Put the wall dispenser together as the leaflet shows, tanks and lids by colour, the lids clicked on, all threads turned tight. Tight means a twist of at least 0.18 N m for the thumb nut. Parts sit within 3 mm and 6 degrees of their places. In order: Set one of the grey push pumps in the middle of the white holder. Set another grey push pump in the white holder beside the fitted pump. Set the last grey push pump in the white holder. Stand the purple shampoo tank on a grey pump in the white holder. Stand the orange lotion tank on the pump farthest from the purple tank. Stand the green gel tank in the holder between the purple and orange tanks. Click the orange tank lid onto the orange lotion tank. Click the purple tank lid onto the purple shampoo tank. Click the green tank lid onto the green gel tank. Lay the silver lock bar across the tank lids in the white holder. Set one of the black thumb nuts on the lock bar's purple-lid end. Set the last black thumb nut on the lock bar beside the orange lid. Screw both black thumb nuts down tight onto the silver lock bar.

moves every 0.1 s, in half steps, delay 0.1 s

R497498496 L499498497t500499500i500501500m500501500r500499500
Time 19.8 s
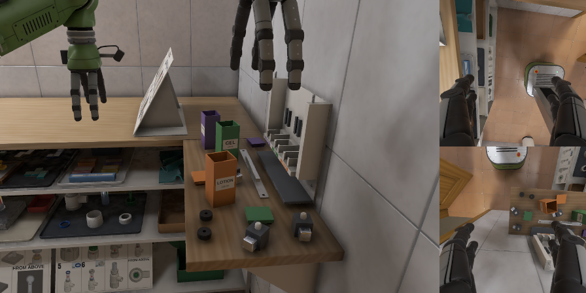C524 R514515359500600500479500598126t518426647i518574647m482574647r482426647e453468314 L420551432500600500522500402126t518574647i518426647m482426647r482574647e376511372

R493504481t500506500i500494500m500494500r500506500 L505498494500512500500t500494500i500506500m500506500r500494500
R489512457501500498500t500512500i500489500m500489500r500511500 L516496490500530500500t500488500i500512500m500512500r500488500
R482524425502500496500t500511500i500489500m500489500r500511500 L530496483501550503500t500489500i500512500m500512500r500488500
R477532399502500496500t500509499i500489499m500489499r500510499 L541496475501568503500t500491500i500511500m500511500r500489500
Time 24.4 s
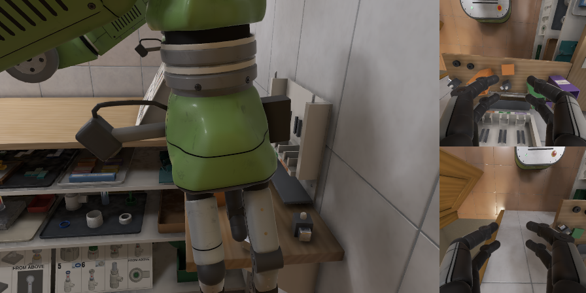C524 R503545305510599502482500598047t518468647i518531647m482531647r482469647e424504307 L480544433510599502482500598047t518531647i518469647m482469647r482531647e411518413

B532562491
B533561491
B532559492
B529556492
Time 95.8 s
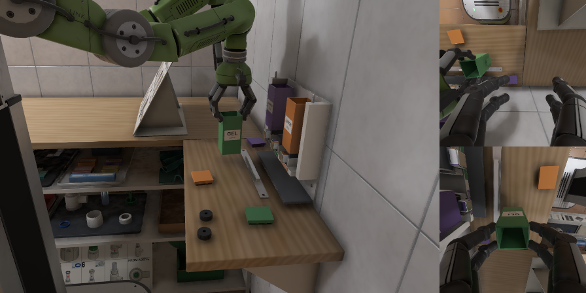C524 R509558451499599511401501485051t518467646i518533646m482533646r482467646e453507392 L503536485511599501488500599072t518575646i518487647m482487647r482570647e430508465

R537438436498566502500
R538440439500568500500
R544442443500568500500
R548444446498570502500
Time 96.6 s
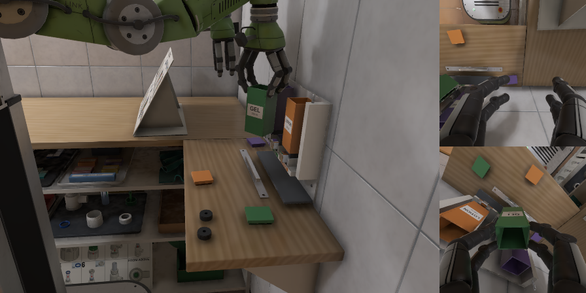C524 R527536430508599508430500572051t518467646i518533646m482533646r482467646e460501387 L503536485511599502488500599072t518575646i518487647m482487647r482570647e430508465

R553452499498570500500
R546460506500562500500
R531474508500544498500
R517486506500528498500
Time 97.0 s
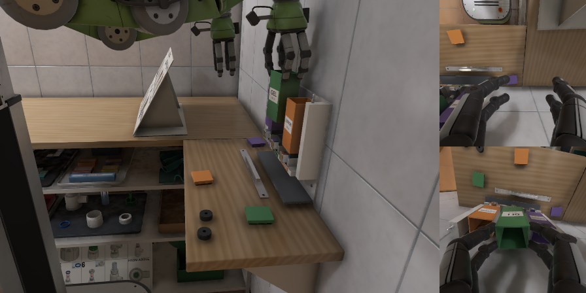C524 R539526429509600502475500597051t518467646i518533646m482533646r482467646e471493391 L504536485511599502488500599072t518575646i518487647m482487647r482570647e430508465

R506494503500514498500
R500496498
hold
hold
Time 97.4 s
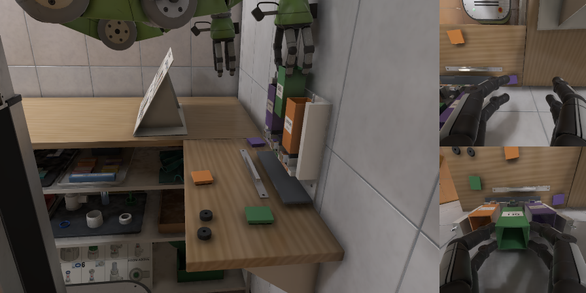C524 R541525430510599501488501599051t518467646i518533646m482533646r482467646e473491393 L503536485511599502488500599072t518575646i518487647m482487647r482570647e430508465

hold
hold
hold
R496502497
R496506497500498500500
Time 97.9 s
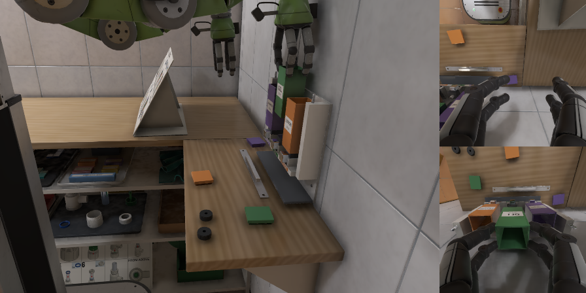C524 R542525430511599501488500599051t518467646i518533646m482533646r482467646e473491393 L503536485511599502488500599072t518575646i518487647m482487647r482570647e430508465

R496510497
R498510498
R500508498
R500504498
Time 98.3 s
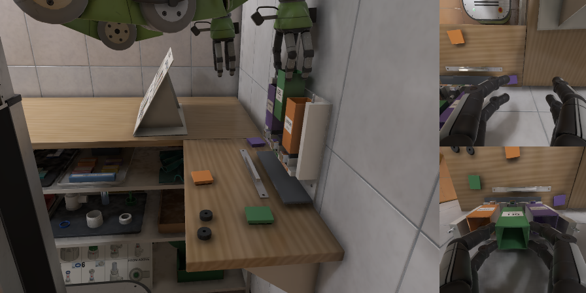C524 R541527430510599501487501599051t518467646i518533646m482533646r482467646e473493393 L503536485511599502488500599072t518575646i518487647m482487647r482570647e430508465

R500500498
R500500498
R498502498
R496504497
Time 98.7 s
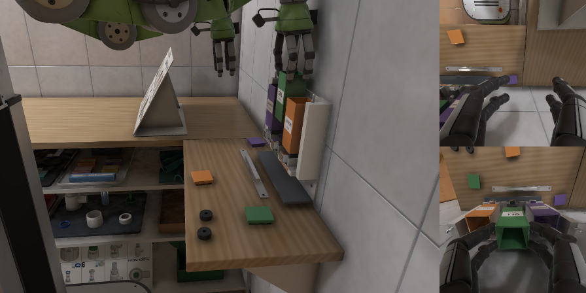C524 R542528430511599501487501599051t518467646i518533646m482533646r482467646e473493393 L503536485511599502488500599072t518575646i518487647m482487647r482570647e430508465

R496506497
R498506498
hold
hold
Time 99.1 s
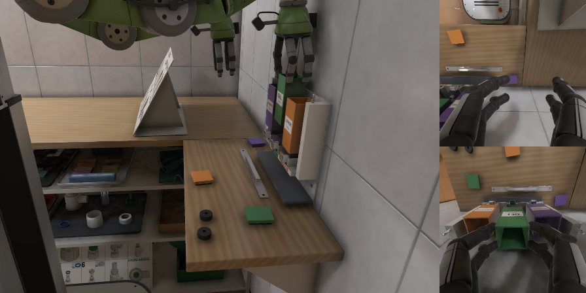C524 R542530430510599501487501599051t518467646i518533646m482533646r482467646e473494393 L503536485511599502488500599072t518575646i518487647m482487647r482570647e430508465

hold
R496512497
R496526497
R496532497
R496530497
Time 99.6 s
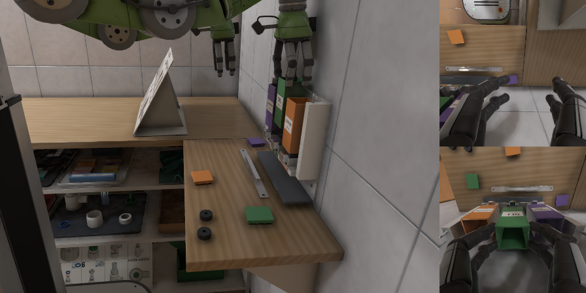C524 R542532430510599501487501599051t518467646i518533646m482533646r482467646e472496393 L503536485511599502488500599072t518575646i518487647m482487647r482570647e430508465

R496530497
R496524497500500498500
R498512498
hold
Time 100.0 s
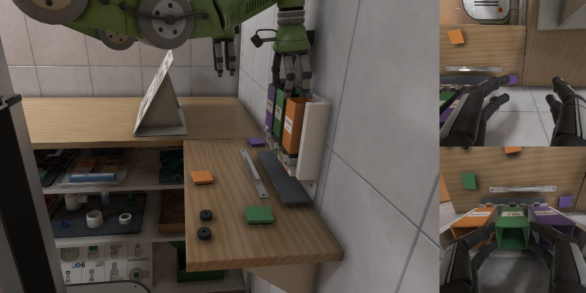C524 R542539430511599501487501599051t518467646i518533646m482533646r482467646e471500392 L503536485511599502488500599072t518575646i518487647m482487647r482570647e430508465

R498498498
hold
Rt500509499i500487498m500487498r500513498
Rt500503499i500496499m500495499r500505499
Rt500499500i500501500m500501500r500499500
Rt500499500i500501500m500501500r500499500
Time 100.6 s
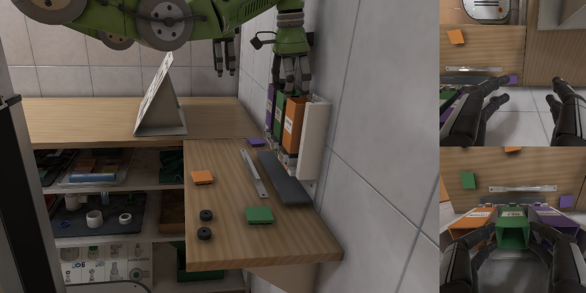C524 R542539430511599501487501599053t518465646i518534646m482534646r482465646e471500392 L503536485511599502488500599072t518575646i518487647m482487647r482570647e430508465

Rt500498500i500502500m500502500r500498500
hold
hold
hold
R494482497
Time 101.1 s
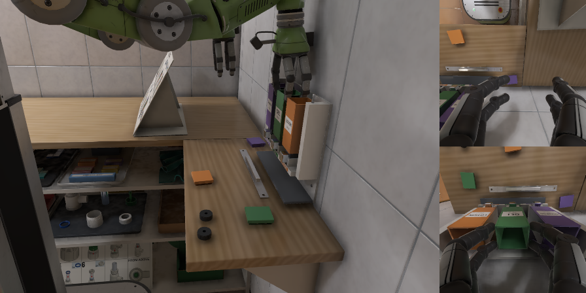C524 R542539430511599501487501599056t518464646i518536646m482536646r482464646e471500392 L503536485511599502488500599072t518575646i518487647m482487647r482570647e430508465

R484468496i500501500
R455470492
R423488488
R405522485500498502500m500501500e433536473
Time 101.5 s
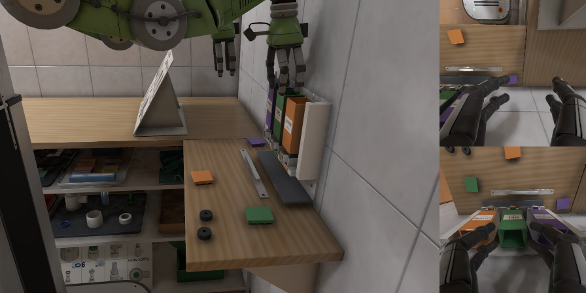C524 R536535429512599501487500599057t518463646i518536646m482536646r482464646e468500391 L504537485510599501488500599072t518575646i518487647m482487647r482570647e430508465

R405556487500494502500e427552470
R412584490500492502500e430562468
R422600492500492502500
R427602490500492502500
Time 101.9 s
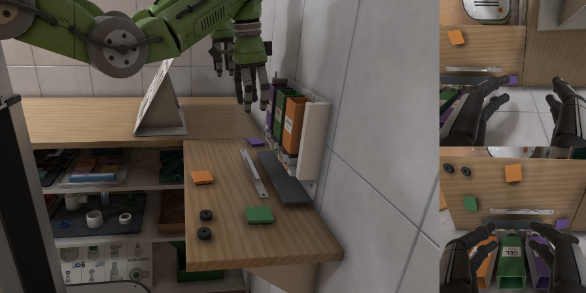C524 R517548427511599502483500598057t518463646i518536646m482537646r482464646e453511385 L503536485511599502488500599072t518575646i518487647m482487647r482570647e430508466

R427602490500492502500
R423600490
R421598490500496500500
R425590488502496500500
